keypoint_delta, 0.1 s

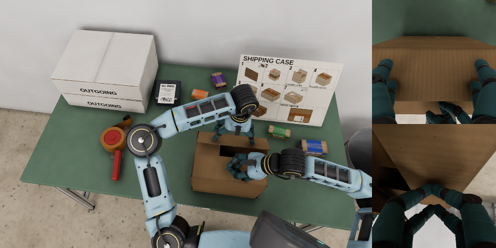R 145 845 317, -62 76 22, -14 17 -98, 0, tips 18 -7 130, 19 2 128, -19 5 131, -19 -4 131. L 151 818 430, 0 100 1, 99 0 -14, 112, tips 19 66 131, 19 -66 131, -19 -67 131, -19 66 131. Base. Camera 1062, -2 86 51, 100 2 0

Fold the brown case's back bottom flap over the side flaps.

R500504501t501526482i500469475m500461468r500537469 L498524489500501497500501498t500500500i500500500m500501501r500500500
